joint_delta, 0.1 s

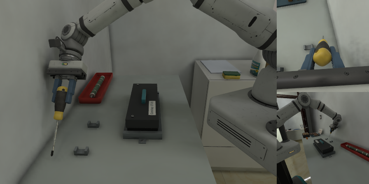R joints -60 53 67 48 68 69, 272 668 147, -59 35 -73, 52 85 -1, 33. Torso joints 549. Base. Camera -323 661 422, 84 -35 -43, -39 -92 -2

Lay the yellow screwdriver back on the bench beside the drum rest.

R508518499522496476491
